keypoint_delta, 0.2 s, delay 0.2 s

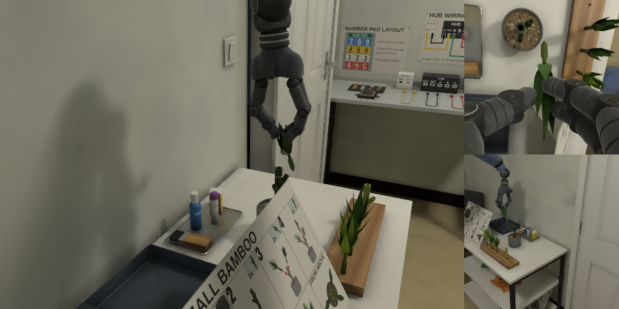R 106 280 807, 12 99 -2, 91 -12 -40, 10, tips 0 -16 175, 15 10 175, -15 22 178. Base. Camera 613, 0 39 92, 100 1 0

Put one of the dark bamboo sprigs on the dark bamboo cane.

R455527480491496523470504524t500526487i500484493m500472488 B500500499
